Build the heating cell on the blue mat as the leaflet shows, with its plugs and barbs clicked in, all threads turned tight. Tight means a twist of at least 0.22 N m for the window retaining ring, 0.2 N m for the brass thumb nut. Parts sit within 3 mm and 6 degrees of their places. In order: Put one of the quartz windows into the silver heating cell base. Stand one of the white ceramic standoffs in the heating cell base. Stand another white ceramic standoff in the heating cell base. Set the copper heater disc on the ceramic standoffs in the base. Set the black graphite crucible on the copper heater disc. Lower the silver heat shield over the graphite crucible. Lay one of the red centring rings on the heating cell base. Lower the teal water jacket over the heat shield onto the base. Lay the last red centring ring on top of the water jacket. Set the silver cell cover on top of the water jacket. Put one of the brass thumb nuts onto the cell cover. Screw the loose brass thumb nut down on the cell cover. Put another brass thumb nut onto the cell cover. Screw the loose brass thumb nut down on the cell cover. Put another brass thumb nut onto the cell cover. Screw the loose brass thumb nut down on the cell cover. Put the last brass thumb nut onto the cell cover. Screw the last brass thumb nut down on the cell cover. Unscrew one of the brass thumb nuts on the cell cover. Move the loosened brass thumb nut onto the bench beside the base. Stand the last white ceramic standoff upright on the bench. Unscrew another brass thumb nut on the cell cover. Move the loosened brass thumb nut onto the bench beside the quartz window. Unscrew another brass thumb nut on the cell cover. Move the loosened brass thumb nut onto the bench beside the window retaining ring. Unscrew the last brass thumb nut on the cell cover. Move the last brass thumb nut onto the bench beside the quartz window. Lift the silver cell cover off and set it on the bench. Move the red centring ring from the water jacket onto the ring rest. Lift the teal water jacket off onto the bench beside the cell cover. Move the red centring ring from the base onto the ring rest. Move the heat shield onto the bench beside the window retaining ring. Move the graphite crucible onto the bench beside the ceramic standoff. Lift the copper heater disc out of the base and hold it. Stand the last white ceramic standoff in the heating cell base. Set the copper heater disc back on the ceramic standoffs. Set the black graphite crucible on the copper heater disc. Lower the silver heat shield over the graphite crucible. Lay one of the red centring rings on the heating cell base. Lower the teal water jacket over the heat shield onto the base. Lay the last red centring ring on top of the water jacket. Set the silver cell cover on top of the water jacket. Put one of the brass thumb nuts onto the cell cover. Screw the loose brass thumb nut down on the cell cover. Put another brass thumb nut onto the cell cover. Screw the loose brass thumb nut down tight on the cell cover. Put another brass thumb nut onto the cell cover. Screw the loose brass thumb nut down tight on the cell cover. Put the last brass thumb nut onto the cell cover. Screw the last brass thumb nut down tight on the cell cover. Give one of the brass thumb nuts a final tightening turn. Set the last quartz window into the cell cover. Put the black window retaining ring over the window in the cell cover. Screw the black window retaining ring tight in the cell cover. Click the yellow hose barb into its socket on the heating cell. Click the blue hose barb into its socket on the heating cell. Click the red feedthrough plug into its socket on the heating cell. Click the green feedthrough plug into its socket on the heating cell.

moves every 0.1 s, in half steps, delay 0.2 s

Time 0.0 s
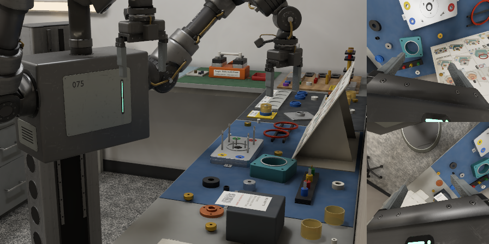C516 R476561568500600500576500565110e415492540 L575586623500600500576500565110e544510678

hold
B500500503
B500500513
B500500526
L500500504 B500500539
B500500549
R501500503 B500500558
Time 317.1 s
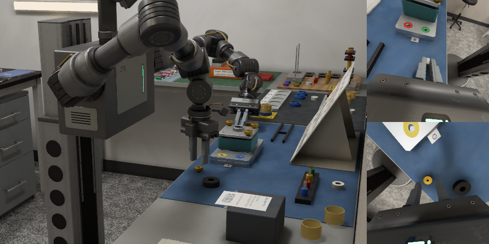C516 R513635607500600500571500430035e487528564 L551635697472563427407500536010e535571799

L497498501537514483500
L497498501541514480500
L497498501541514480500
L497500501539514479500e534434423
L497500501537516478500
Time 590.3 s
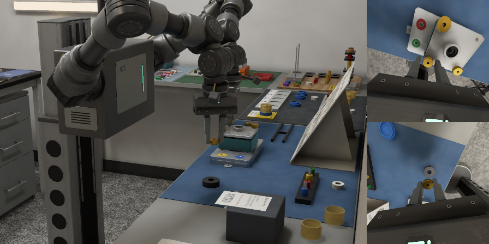C516 R522611580500600500401500487025e469521552 L540620660500600500499500400034e548526717

L500500500500376500500e506510500
L500500500500378500500
L500500500500378500500
L500500500500378500500e507510503
L499500502499376502500
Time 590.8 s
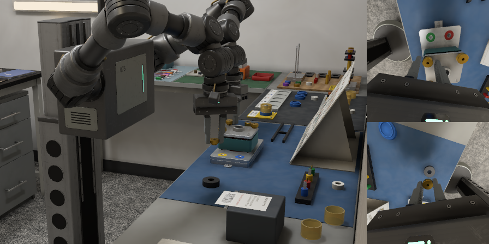C516 R522611580500600500401500487025e469521552 L540620660500600500590500455034e550529718

L499500502499386502487
L500500500500424500500
L500500500500466500500
hold
hold
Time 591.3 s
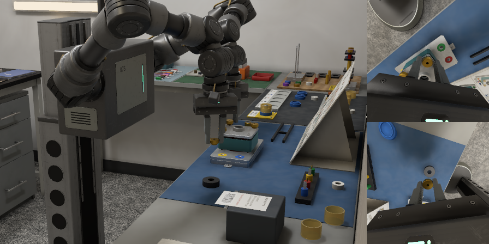C516 R522610580500600500401500487025e469521552 L540620660500600500591500542025e551532718

L502500501500500500495
hold
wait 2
L502500501500550500500e493488497
L502500501500600500500
L502500501501622498500
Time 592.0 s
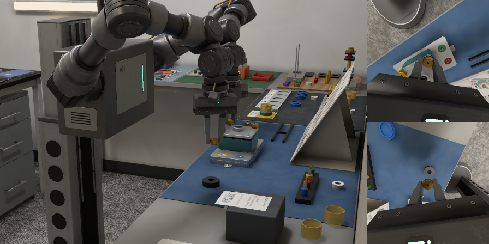C516 R522610580500600500401500487025e469521552 L540620660500600499592500540025e551531718

L502500501501624498500e491486496
L502500501500624500500
L500500500500622500500
L500500500501622498500e491486496
L500500500501622498500
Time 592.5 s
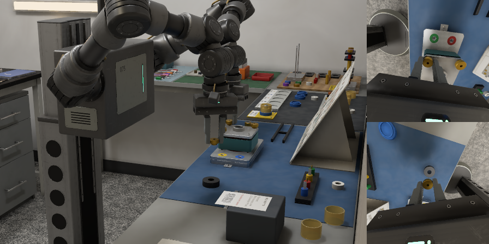C516 R522611580500600500401500487025e469521552 L540620660499600500578500437025e549529718

L500500500500622500500
L499500502500624500500e490486498
L499500502500624500500
L499500502500622500500
L501500503500622500500e490486498
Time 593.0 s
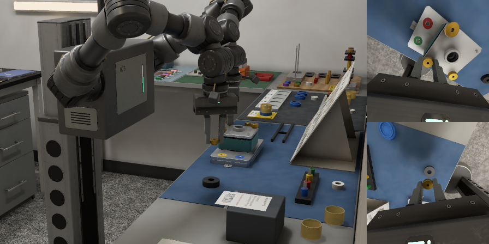C516 R522611580500600500401500487025e469521552 L540620660500600500477500403025e546525717

L501500503500622500500
L501500503500624500500
L501500503501622498500e489486495
L501500503501624498500
L501500503501624498500
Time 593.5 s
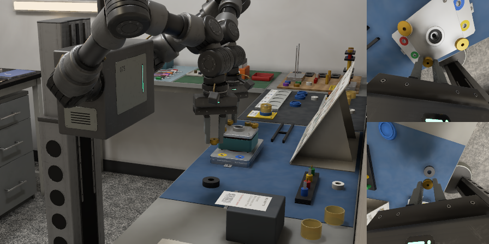C516 R522611580500600500401500487025e469521552 L540620660500600500403500477025e544522716

L502500501500624500500e489486495
L502500501502622501500
L502500501501624498500
L502500501501624498500
L502500501500622500500e486486497
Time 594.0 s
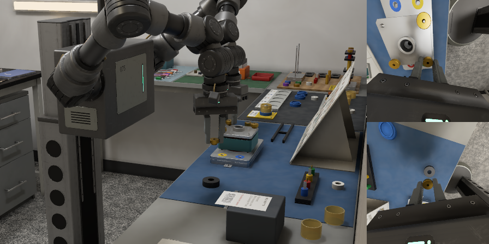C516 R522610580500600500401500487025e469521552 L540620660500600500437500578024e542519715

L501500503500614500500
L501500503500576500500
L501500503501532498510
hold
L501500503500488500500
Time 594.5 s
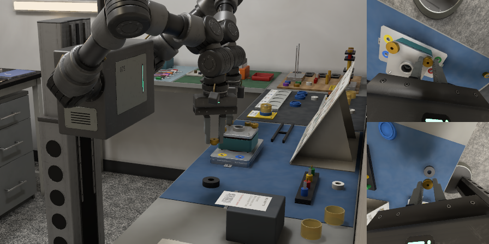C516 R522611580500600500401500487025e469521552 L540620660500600499521501598024e540517715

L500500500500446500500
L501500498500404500500
L500498500500382500500e507508503
L500500500500378500500
L498500499500378500500
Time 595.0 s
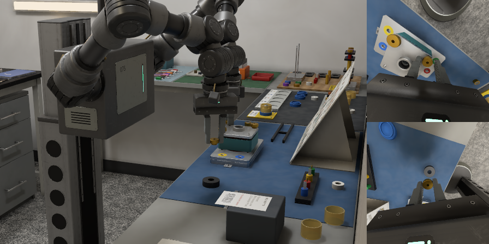C516 R522611580500600500401500487025e469521552 L540620660500600500475501597034e541518715

L498500499500378500500e509510504
L500500500500376500500
L500500500500376500500
L499500502500376500500e508510506
L499500502500378500500
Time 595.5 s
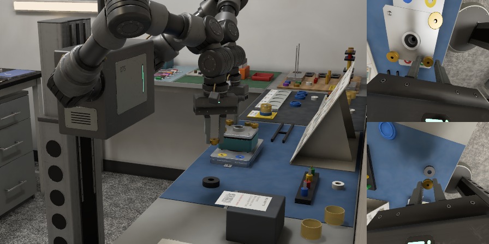C516 R522611580500600500401500487025e469521552 L540620660500600500402500520034e544522716

L500500500500378500500
L500500500500376500500e509510504
L500500500500378500500
L498500499500378500500
L498500499500378500500e507510503
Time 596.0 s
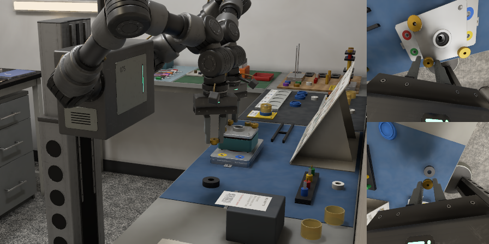C516 R522610580500600500401500487025e469521552 L540620660500600500439500420034e546524717

L500500500500378500500
L500498500500378500500
L500500500500378500500
L499500502500378500500e506508500
L500500500500378500500
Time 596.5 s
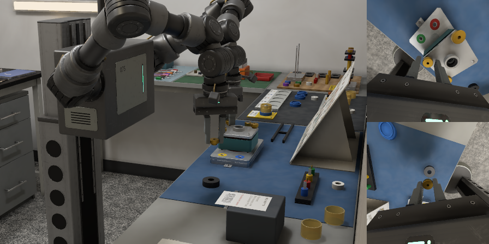C516 R522611580500600500401500487025e469521552 L540620660500600500545500410034e549528718

L500500500500378500500
L500500500500376500500e506512500
L500500500500378500500
L500500500500386500487
L499500502500424500500e502504501
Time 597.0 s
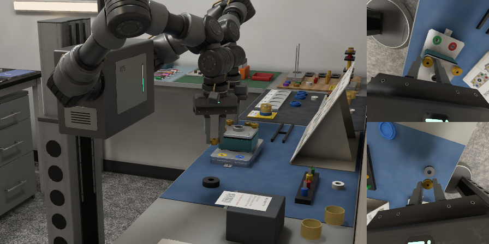C516 R522611580500600500401500487025e469521552 L540620660500600500600500501034e550531718

L499500502500468500500
L498498499499492502500
hold
L502500501500500500500
L502500501500500500495
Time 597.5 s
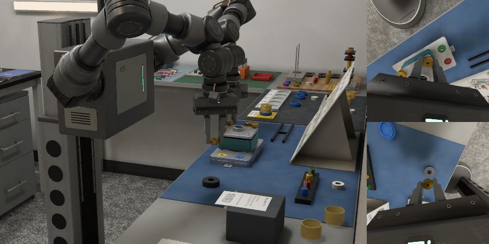C516 R522610580500600500401500487025e469521552 L540620660500600500589500545025e551532718

hold
hold
L502500501500550500500
L502500501500600500500
L502500501500622500500e492486499
L502500501500624500500
